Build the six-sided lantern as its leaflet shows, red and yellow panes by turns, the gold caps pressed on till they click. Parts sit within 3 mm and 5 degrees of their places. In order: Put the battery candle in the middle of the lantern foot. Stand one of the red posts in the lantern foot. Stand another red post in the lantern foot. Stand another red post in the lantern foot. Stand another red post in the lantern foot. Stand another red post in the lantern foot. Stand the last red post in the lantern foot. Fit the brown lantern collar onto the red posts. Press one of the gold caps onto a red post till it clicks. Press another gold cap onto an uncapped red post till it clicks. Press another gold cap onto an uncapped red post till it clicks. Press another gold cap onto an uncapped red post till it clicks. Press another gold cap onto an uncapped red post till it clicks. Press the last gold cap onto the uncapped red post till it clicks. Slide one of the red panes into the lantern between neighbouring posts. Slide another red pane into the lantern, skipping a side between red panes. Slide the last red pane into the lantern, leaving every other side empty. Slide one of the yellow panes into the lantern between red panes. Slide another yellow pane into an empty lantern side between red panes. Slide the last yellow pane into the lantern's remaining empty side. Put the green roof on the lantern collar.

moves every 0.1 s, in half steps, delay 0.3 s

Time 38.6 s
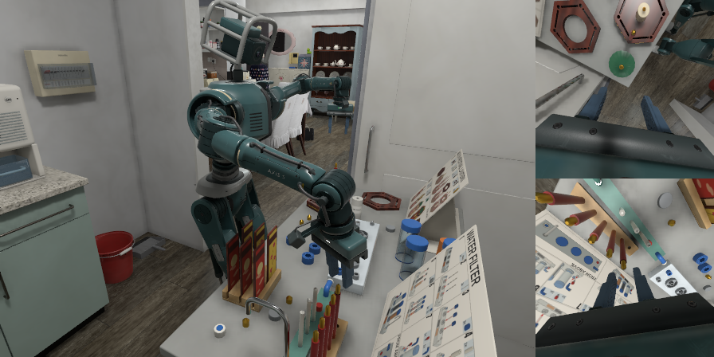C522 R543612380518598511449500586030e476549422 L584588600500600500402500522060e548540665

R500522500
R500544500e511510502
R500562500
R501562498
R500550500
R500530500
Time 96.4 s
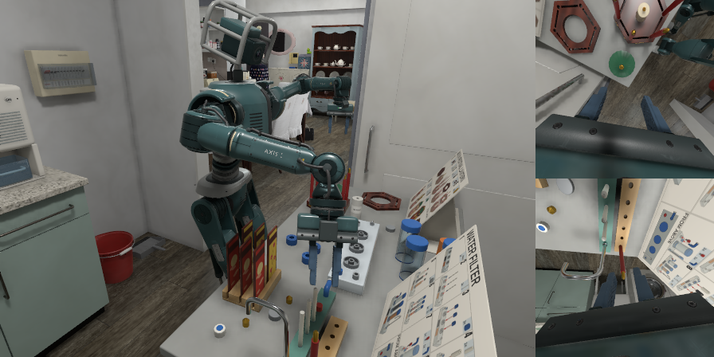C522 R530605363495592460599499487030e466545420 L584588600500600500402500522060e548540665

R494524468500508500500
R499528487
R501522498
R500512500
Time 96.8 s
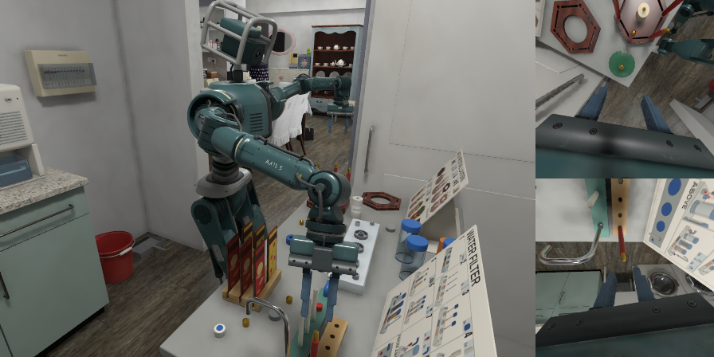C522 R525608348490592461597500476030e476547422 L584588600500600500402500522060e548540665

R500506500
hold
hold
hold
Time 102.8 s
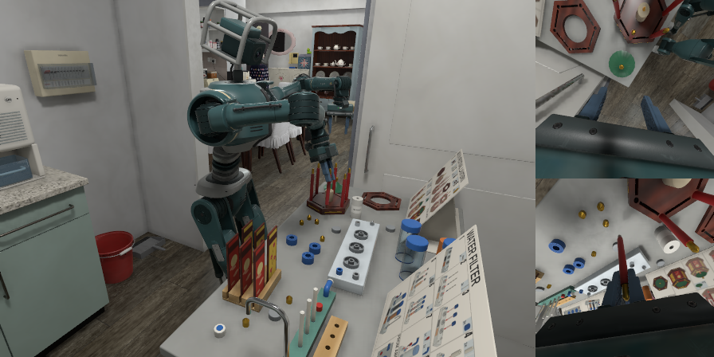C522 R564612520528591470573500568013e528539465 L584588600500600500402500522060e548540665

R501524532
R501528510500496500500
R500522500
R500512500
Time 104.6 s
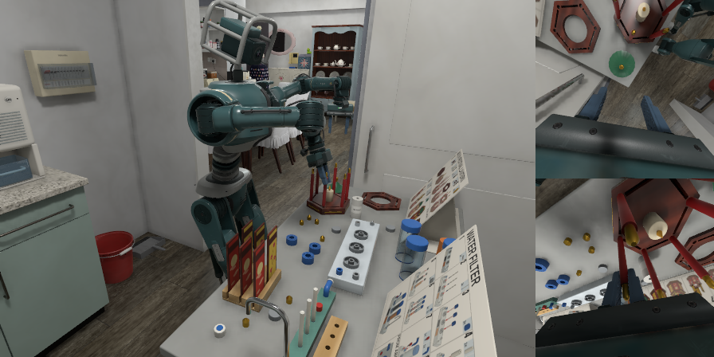C522 R565623536531591473566500575013e535547482 L584588600500600500402500522060e548540665

hold
R500502500500500500517
hold
hold
hold
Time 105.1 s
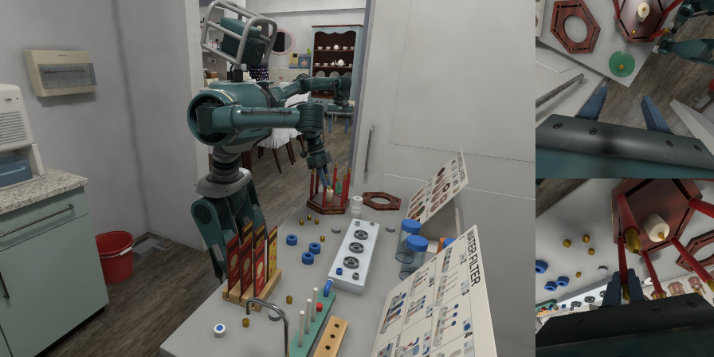C522 R565625536531591473566500575013e535548482 L584588600500600500402500522060e548540665

R500490500 L506508494500498500500
R500470500 L512522484503492499500
R500448500e496464495 L524542470506484499500e531476470
R500428500e493452493 L536560459506478499500
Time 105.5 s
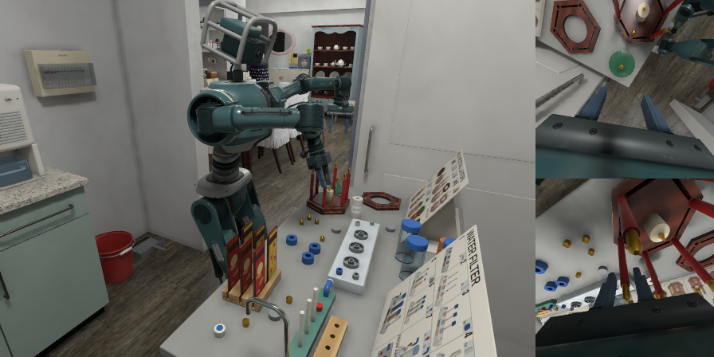C522 R565625536531591473566500575030e535548482 L584588600500600500402500522060e548540665

R500422493502500501500 L544572450507472500500
R496432481504500505500 L547580444507470500500
R490448456505500508503 L547582440508468498500
R483460430506500509500 L547584440508468498500
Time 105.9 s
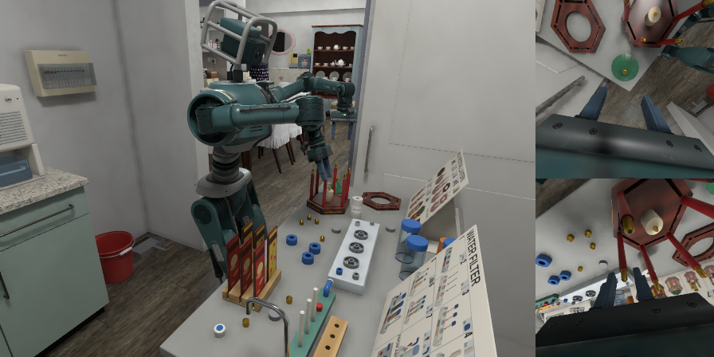C522 R565616536531591473566499575030e534542481 L589595594500600503401500512060e554536659

R478470411508502510500 L547582440507468500500
R476482400510502511500e444492394 L547582440507468500500e553522401
R476490395510500511500e434496395 L548582438506468502500e547530400
R476494392509500513500 L548584438506468502500
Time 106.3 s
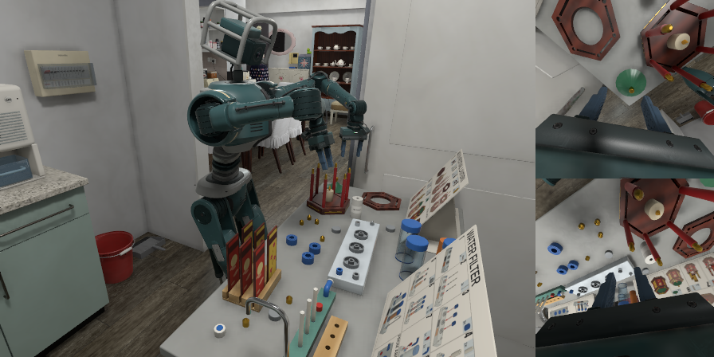C522 R563603528527593477566499575033e530536470 L598612583498600509401499489060e567535642

R475498394509500513500 L547584440506468502500
R475500394509500513500 L546584442506468502500
R473500393510500511500 L542576444506472502500
R475502394509500513500 L537564452506476502500
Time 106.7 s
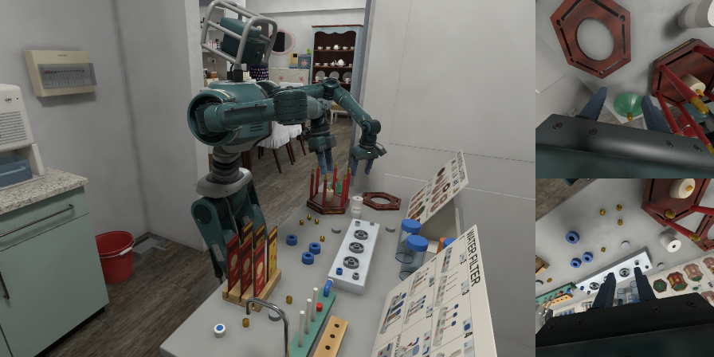C522 R558600506520596483566499575033e517536448 L608630570494599514406499467060e577542621

R473502393509500513500e413512447 L526552467504482500500
R475504394509500513500e415512456 L513542482
R475504397510502511500e419514463 L506530494
R475508401507502511500 L503516499
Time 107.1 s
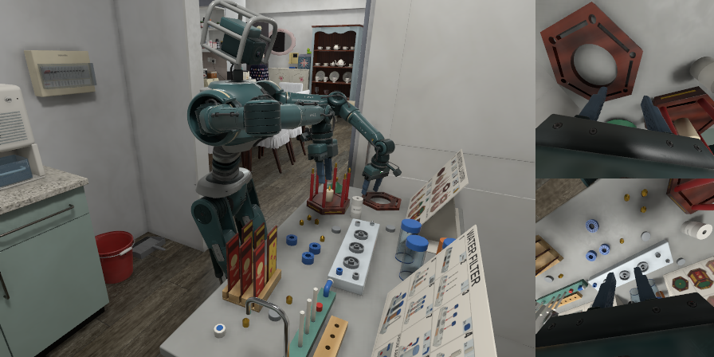C522 R552601484512599490566499575033e498540432 L616645559489598517414499449060e580556601

R479512413506500509500 L500508500
R485516438505500508500 L500504500
R492514464502500504500
R498508485501500503500
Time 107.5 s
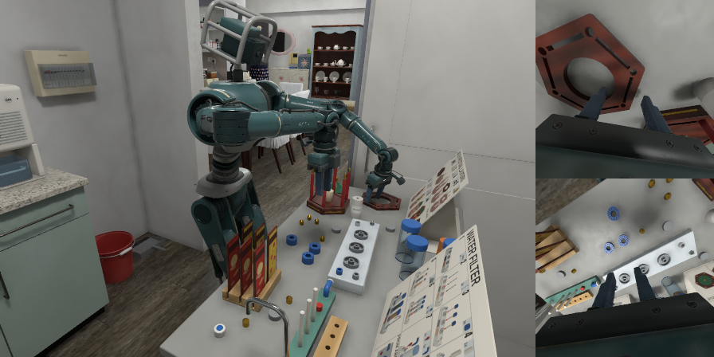C522 R547602463504600497566499575033e482542424 L618652557488598517416500446060e579562595

hold
hold
hold
hold
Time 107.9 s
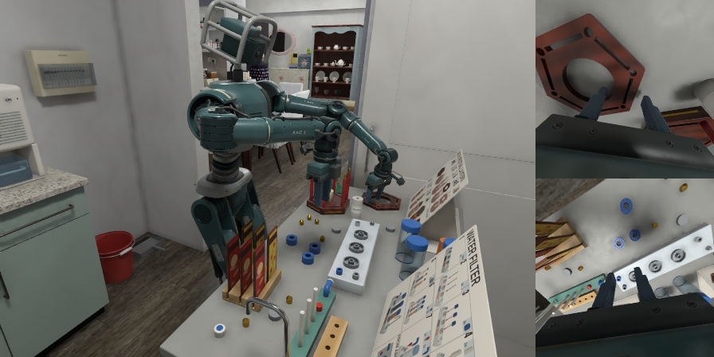C522 R544604454501600500566499575033e476545422 L618652556489598517416500446060e579562595

L500514500500498500500
L500524500
L498526499
L498518499
hold
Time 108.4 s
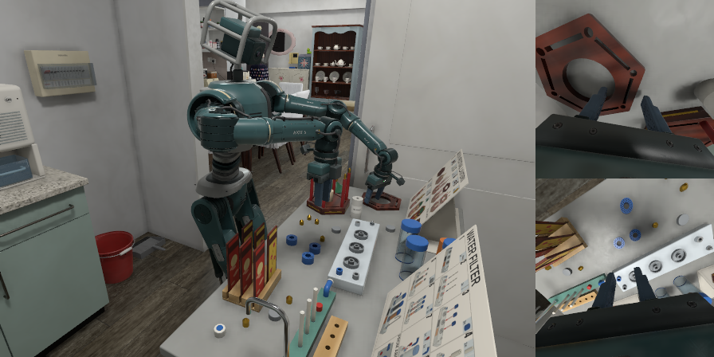C522 R544604454500600500566500575033e477545422 L618653557489598517416500445060e579563595

hold
hold
L500500500499500502460
L500500500499500502460
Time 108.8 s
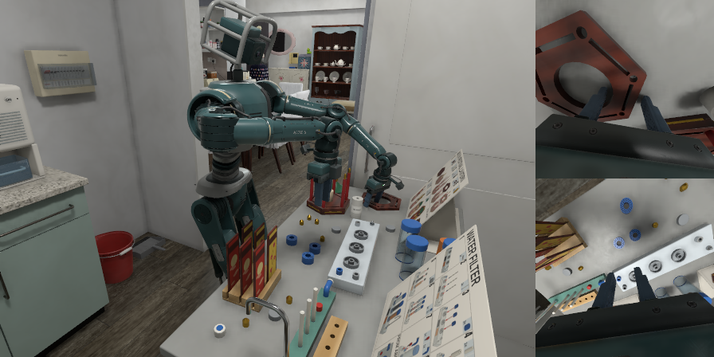C522 R544604454500600500566500575033e477545422 L618657556488598517417500445060e578566594

L500502500500500500460
L500500500500500500460
L500500500500500500460
hold
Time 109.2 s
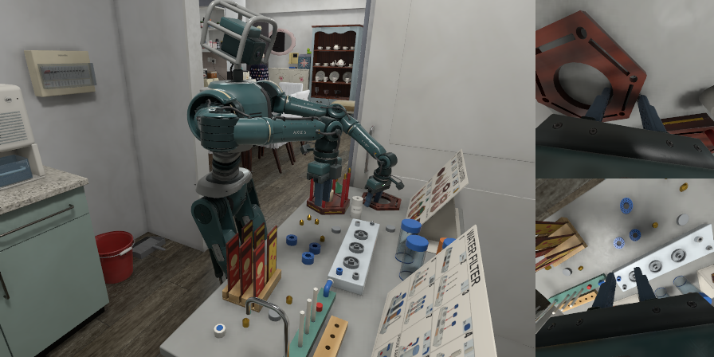C522 R545604454500600500566500575033e477545422 L618657556488598517417499445045e578566594

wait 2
L500480500
L500458500
L500428500
L498408499
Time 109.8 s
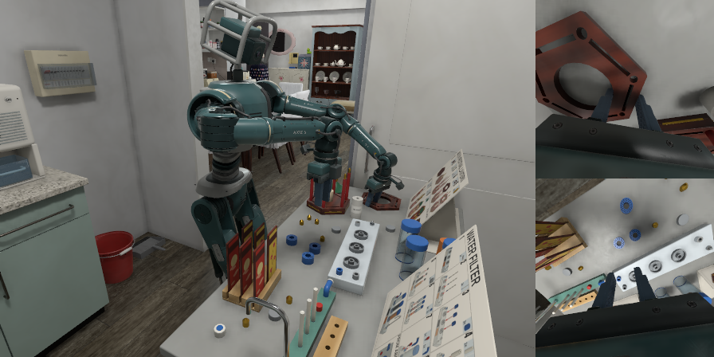C522 R544604454500600500566500575033e477545422 L618657556488598517417499445039e578566593

L492394497
L483390497
L472392496e498426529
L461398494e494430529
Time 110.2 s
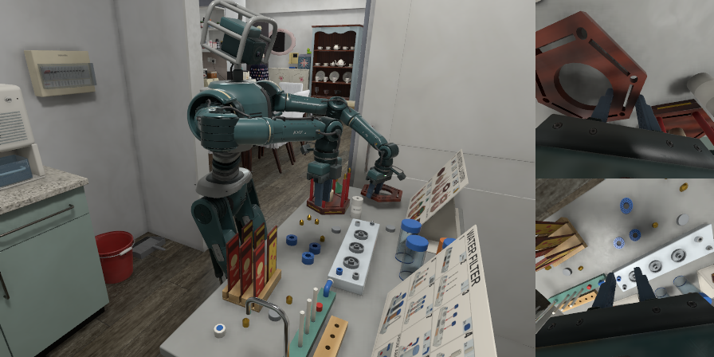C522 R545604454500600500566500575033e477545422 L618644556488598517417499445039e580557598

L449408491e490434527
L436418488
L421432486
L411444484
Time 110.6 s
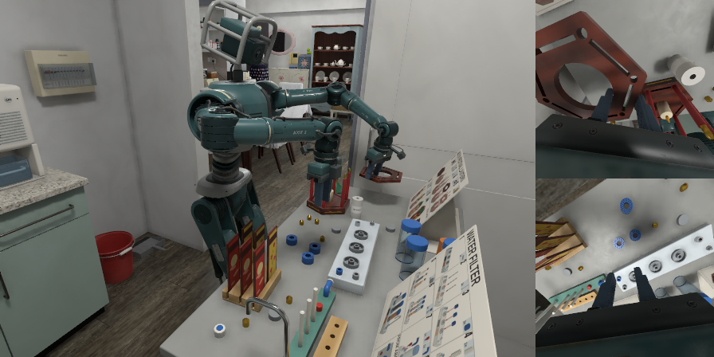C522 R545604454500600500566500575033e477545422 L613622556488598517417500445039e579542605

L402458483
L396468482
L392478479
L391484478
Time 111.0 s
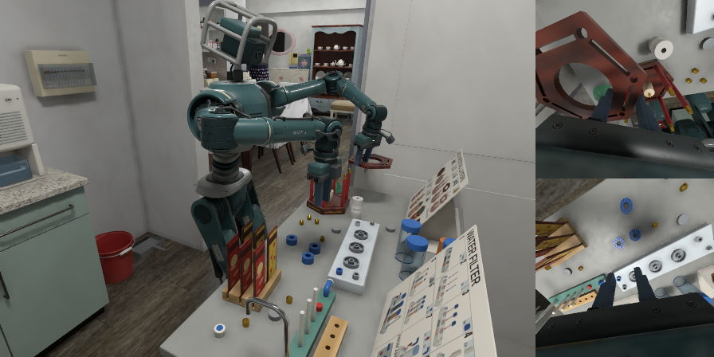C522 R545604454500600500566500575033e477545422 L597608553488598517417500445039e577531611

L392494479e492474483
L399502481
L419516487
L443528490
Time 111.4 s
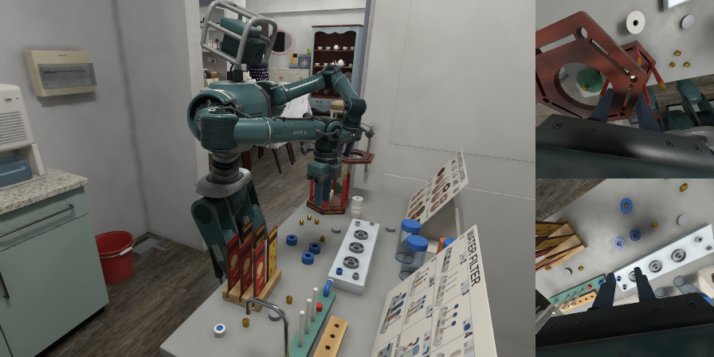C522 R544604454500600500566500575033e477545422 L576602550488598517417500445039e575526612

R500500500 L471536494
L489536498
L498526499
L500516500
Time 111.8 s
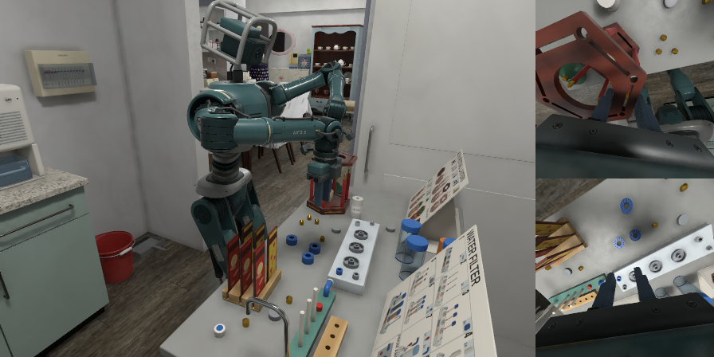C522 R544604454500600500566500575033e477545422 L558605547488598517417500445039e574524607

hold
hold
hold
L500500500501500498500
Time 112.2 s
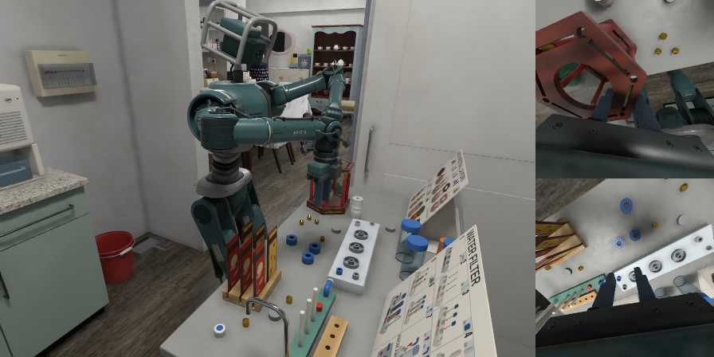C522 R544604454500600500566500575033e476545422 L557611547488598517417499445039e575526605

hold
hold
hold
L500504500
L500510500
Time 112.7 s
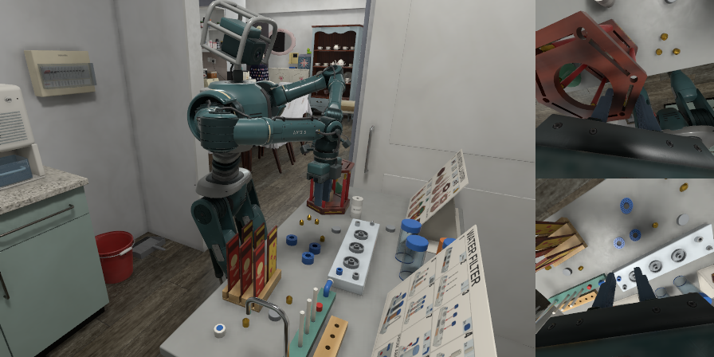C522 R544604454500600500566500575033e476545422 L557611547488598517417500445039e575526605

L500520500
L500528500
L500532500
L500528500
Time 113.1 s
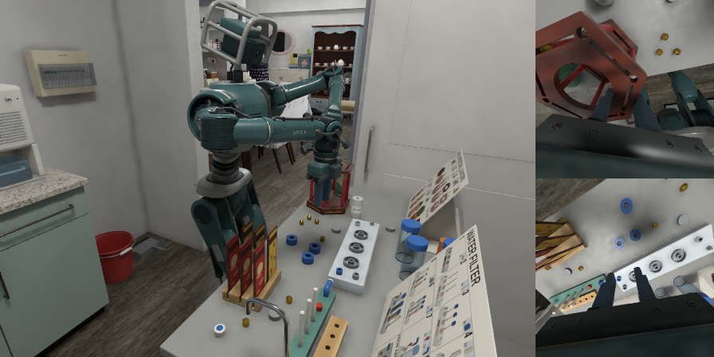C522 R544604454500600500566500575033e476545422 L557613547488598518417500445039e576527605

L500516500
L500506500
hold
hold
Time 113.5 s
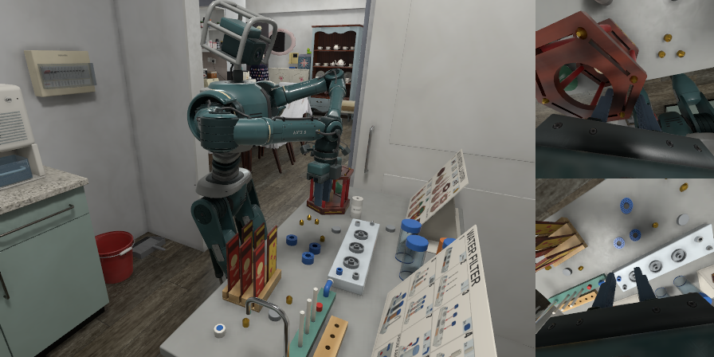C522 R544604454500600500566500575033e476545422 L557619547488598518417500445039e577530603

L500502500500500500521
hold
hold
hold
hold
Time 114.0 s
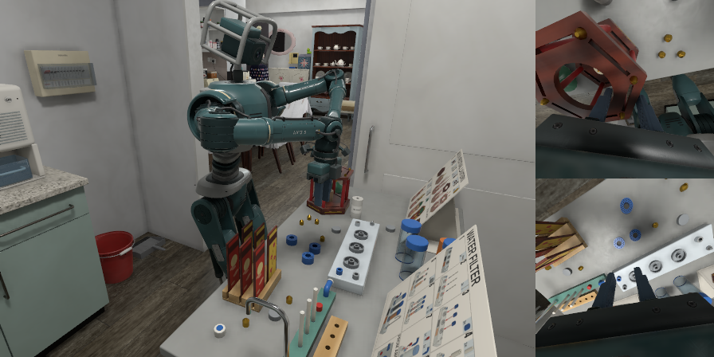C522 R544604454500600500566500575033e476545422 L557619547488598517417500445048e577531603

hold
L500490500
L500474500
L495464492500500500473
L489466479500502500500
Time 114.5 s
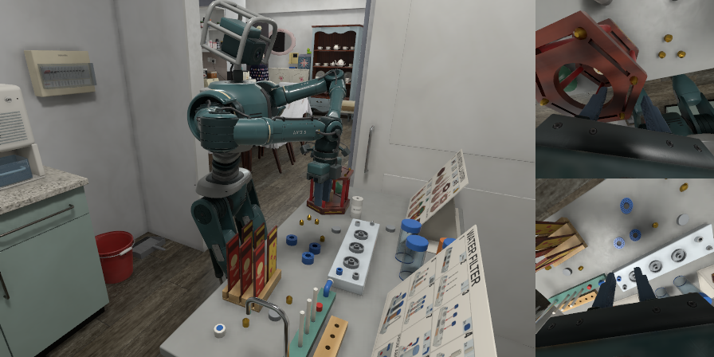C522 R544604454500600500566500575033e476545422 L557619547488598517417500445060e577531603

L479476458500506500500
L467488436500510500500e493492432
L462502429500510500500e492500419
L466520434500510500500e491512424
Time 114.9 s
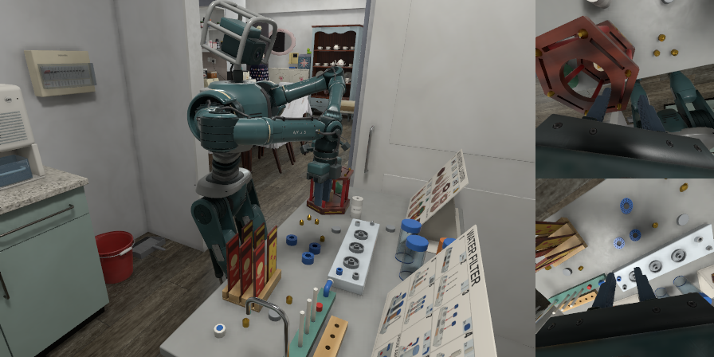C522 R544604454500600500566500575033e476545422 L556612544488598517416500446043e576528603

L472544447499510502500
L479568458499512502500
L484588469500512500500
L488598478498512499500
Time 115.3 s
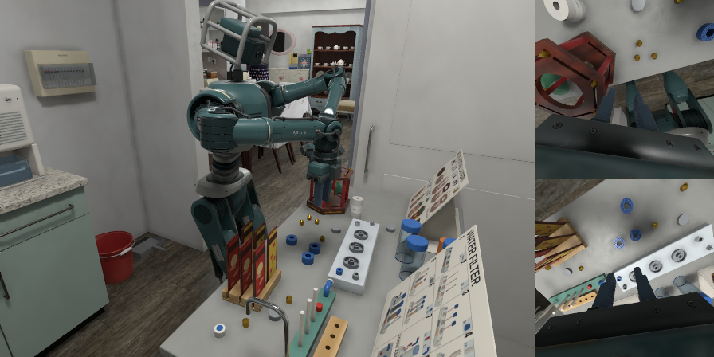C522 R544604454500600500566500575033e477545422 L548614530490598519412500452033e574528587

L494600487498512499500
L497598493500512500500
L499584497500510500500
L498560499
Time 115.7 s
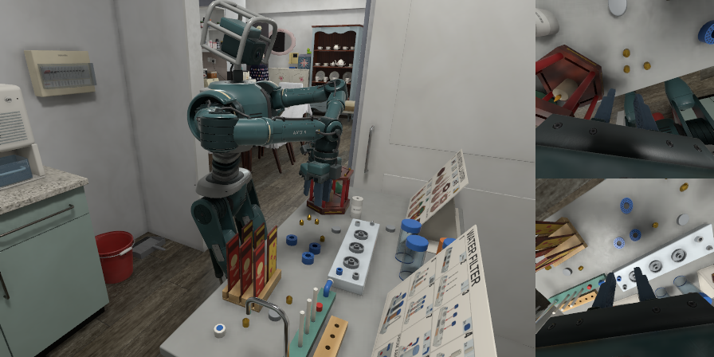C522 R544604454500600500566500575033e476545422 L545632524491598519408499460033e574539576

L500536500498502499500
L500520500
L501508498
hold
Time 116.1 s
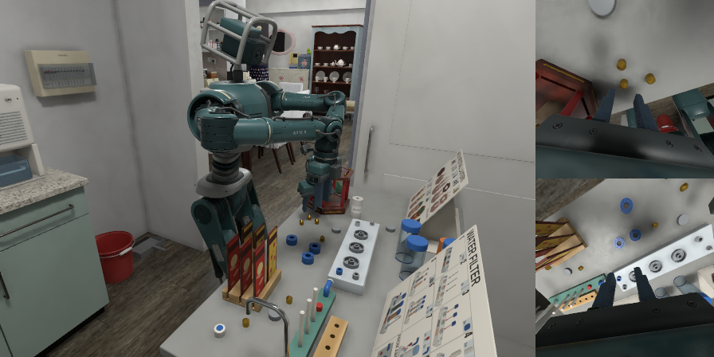C522 R544604454500600500566500575033e476545422 L545648524492598520406499465033e573550570

hold
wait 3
L503520502
L505538503
L504538505
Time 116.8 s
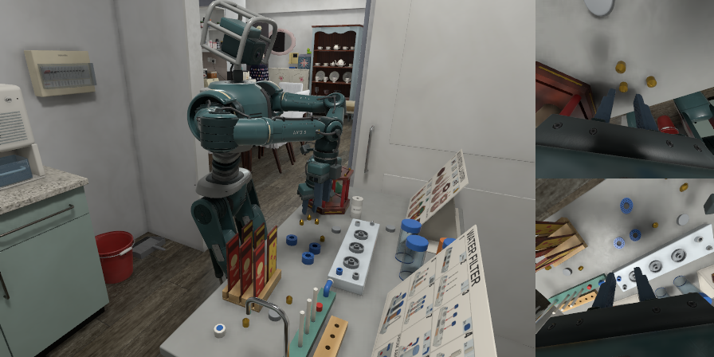C522 R544604454500600500566500575033e476545422 L545650523492598519406499465033e572552570

L502524501
L500512500
hold
hold
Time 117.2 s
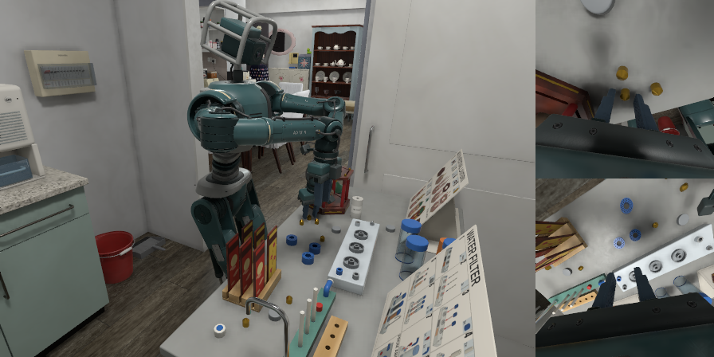C522 R544604454500600500566500575033e476545422 L545656524492598520406499465033e572556569

L500500500500500500467
hold
hold
hold
hold
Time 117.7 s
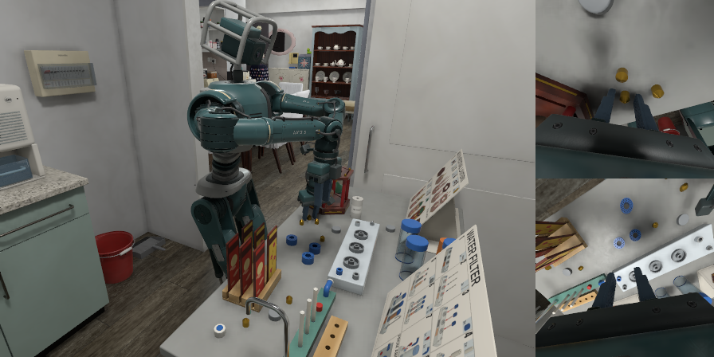C522 R544604454500600500566500575033e476545422 L545657524492598519406499465032e572557569

hold
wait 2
L500480500e502480501
Re502496501 L500458500e506464506
L500428500e506448513
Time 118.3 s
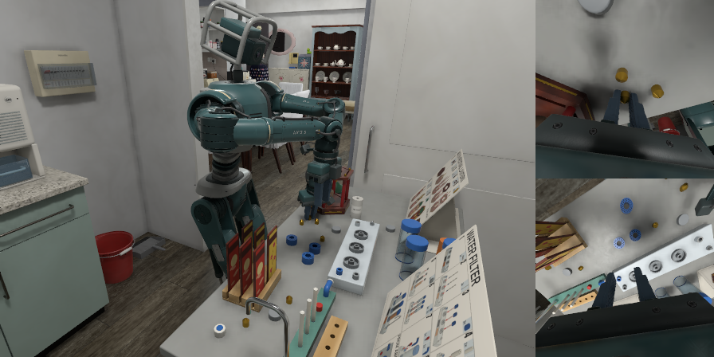C522 R544604454500600500566500575033e476545422 L545657524492598519406499465016e572557569

L501410503e505438518
L502398508
L503392514500502500500
L507392523
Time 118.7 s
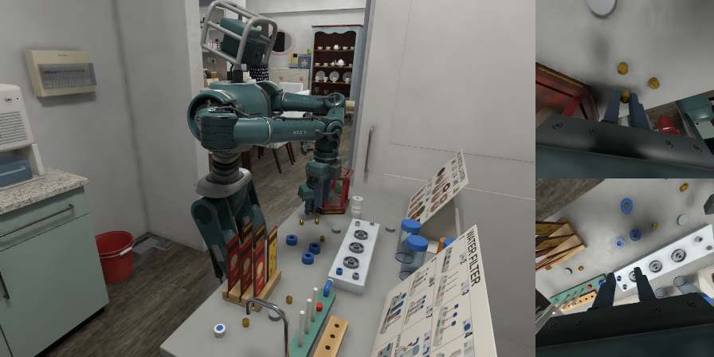C522 R544604454500600500566500575033e477544422 L545649524492598519406499465016e573550570

L511398535502502501500
L514408549
L518422558
L521440572
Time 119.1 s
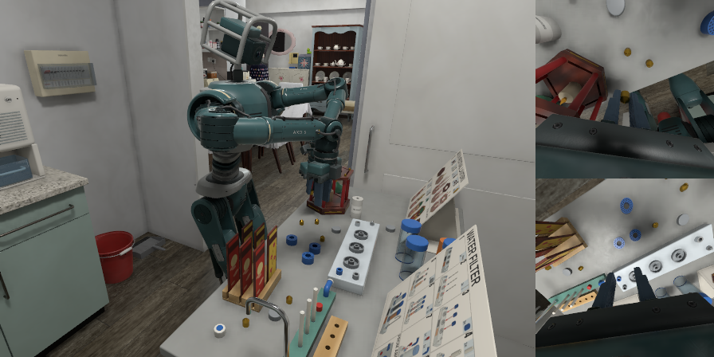C522 R544604454500600500566500575033e477544422 L546627527493598519406500466016e574536578

L524454582
L526470594502502501500
L528480603e491488612
L529490604e483494613
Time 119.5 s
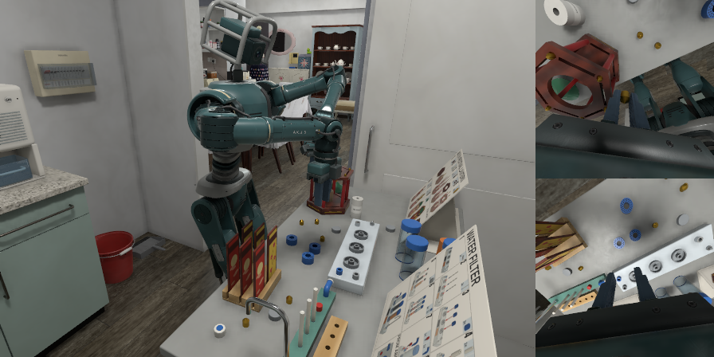C522 R544604454500600500566500575033e476544422 L550610538493598519406500466016e575526594

L528494598e479502608
L524504579e482510585
L517512556501502498500
L511522531
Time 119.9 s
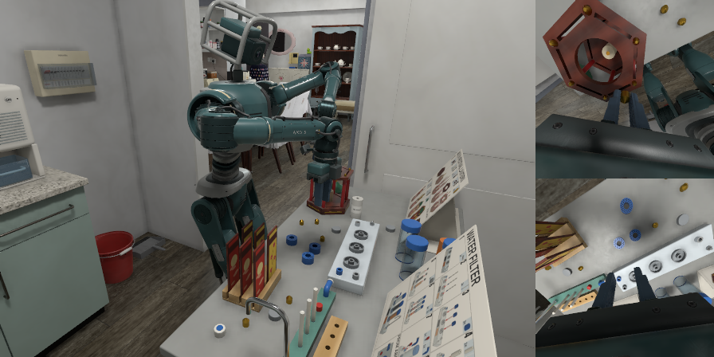C522 R544604454500600500566500575033e476545422 L556605559492598519406499467016e573523617

L504526512
L502522501
L500514500
L500506500
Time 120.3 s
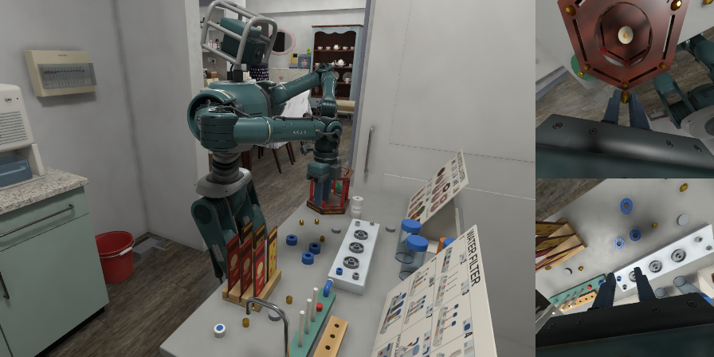C522 R544604454500600500566500575033e476545422 L560607571493598519405500468016e570526631

hold
hold
hold
hold
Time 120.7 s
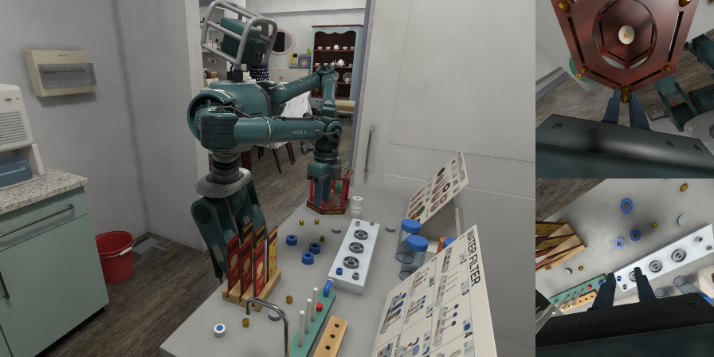C522 R544604454500600500566500575033e476545422 L560611572493598520405500468016e571527630

L501506498
L501512498
L500520500
L498526499
L498530499
L500530500
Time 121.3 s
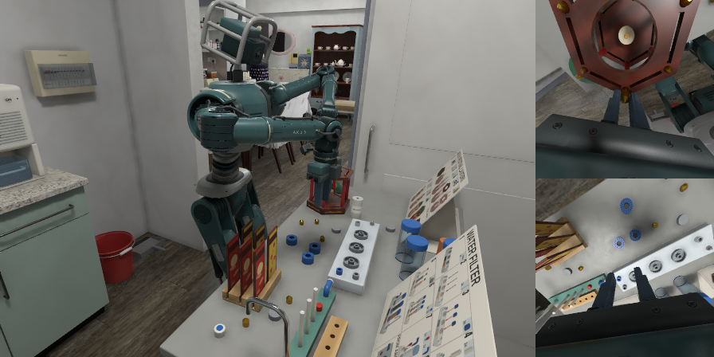C522 R544604454500600500566500575033e476545422 L560612571493598520405500468016e571528629

L501524503
L501518503
L502502501
hold
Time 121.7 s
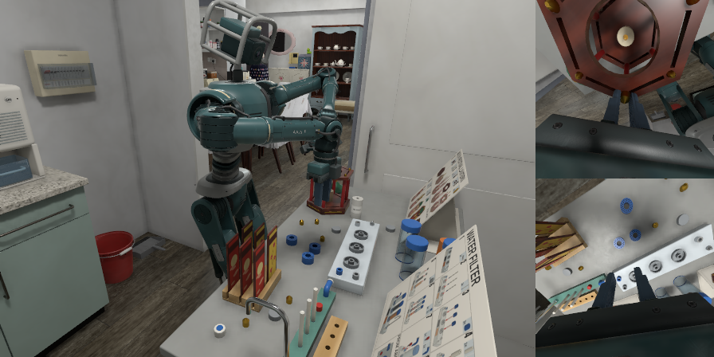C522 R544604454501600500566500575033e477544422 L560616571494598520405500468017e572530628

hold
hold
L500502500
L500500500
L500498500
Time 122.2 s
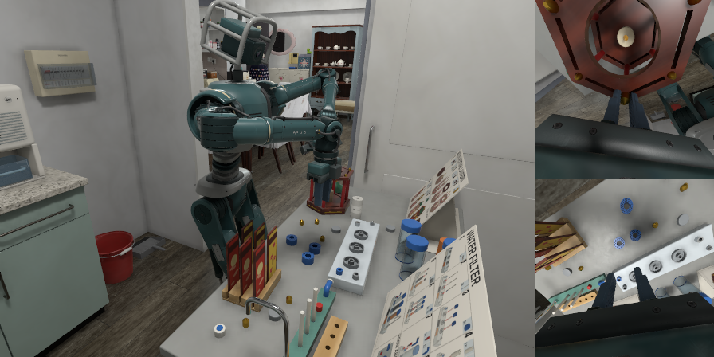C522 R544604454500600500566500575033e477545422 L560616571493598520405500468016e572530628

L500494500
hold
L500496500
hold
hold
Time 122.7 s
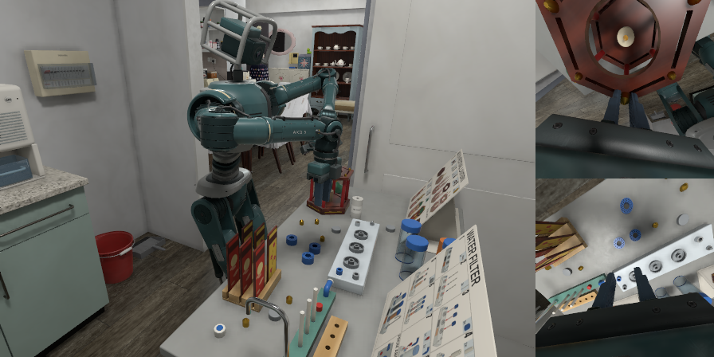C522 R544604454500600500566500575033e476545422 L560616571493598520405500468016e572530628

hold
hold
hold
L500504500
L500508500500500500517
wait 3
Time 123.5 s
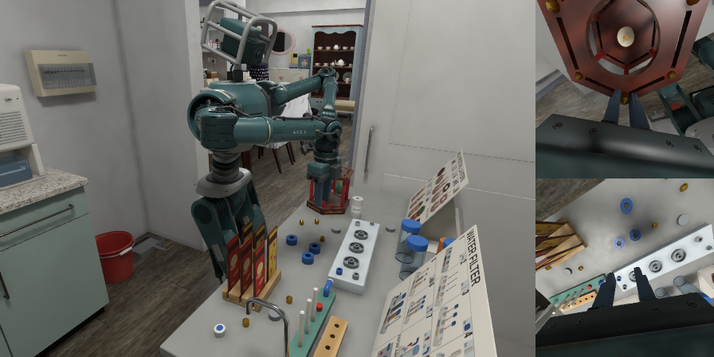C522 R544604454500600500566500575033e476544422 L560616571493598520405500468016e572530628

L500498500
L500478500
L499454497
L498436489498500499500
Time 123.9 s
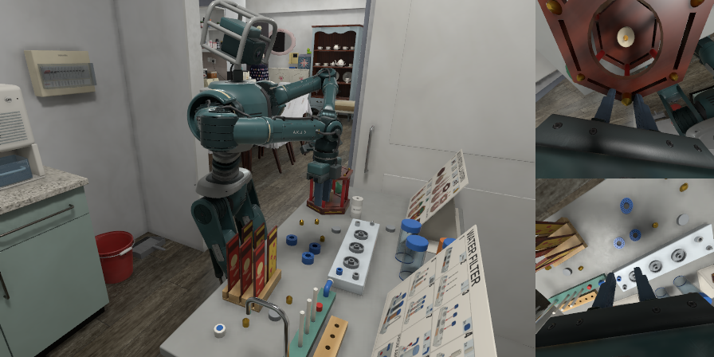C522 R544604454500600500566500575033e476544422 L560616571493598520405500468033e572530628

L497434475497500498500
L493450448496500500500e500468462
L489472424496500500500
L485494403494498498500
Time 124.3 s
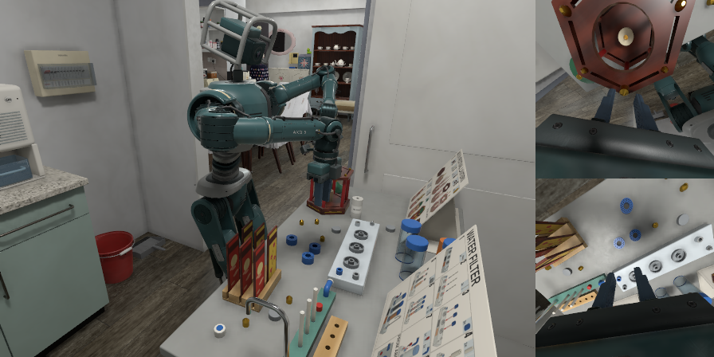C522 R544604454500600500566500575033e476545422 L560608570494598519405500468033e571527630

L485512393492498497500
L484528391492498497500
L485538393492500497500e510514395
L486552399492500497500e506524397
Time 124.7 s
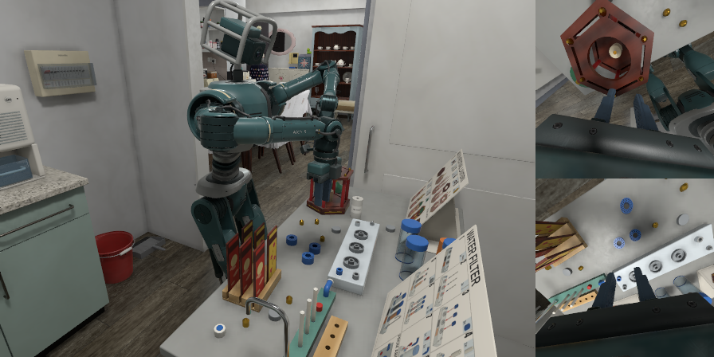C522 R544604454500600500566500575033e477544422 L558601556495599516405500468033e572522618

L488564407490498496500e502534407
L489578420490498496500
L491590433492498497500
L495600447492500497500
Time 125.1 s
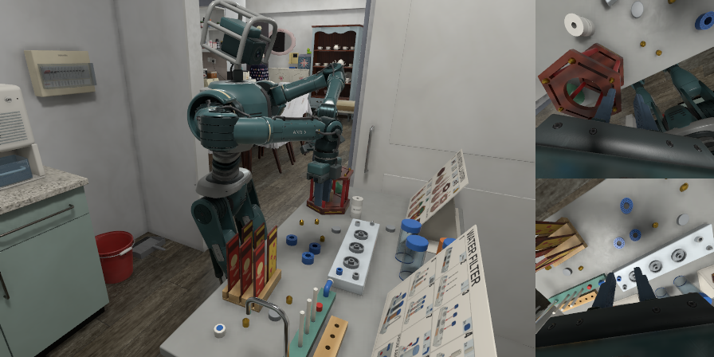C522 R544604454500600500566500575033e477544422 L554609534496599511406500467033e574525595

L497608460490500496500
L499608476490498496500
L499602487492498497500
L503580495
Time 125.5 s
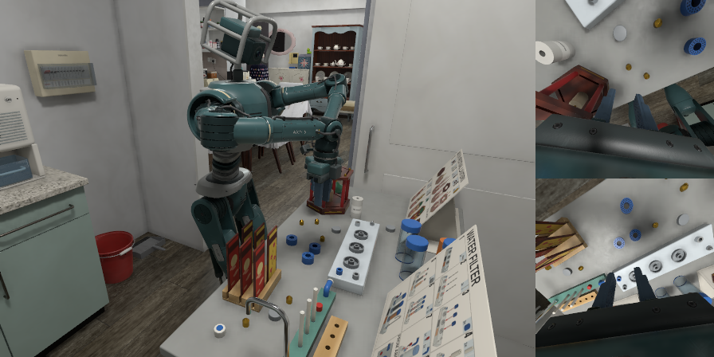C522 R544604454500600500566500575033e477544422 L552626519497600506406500466033e574536580

L503554499
L502530501498500499500
L499518502
hold
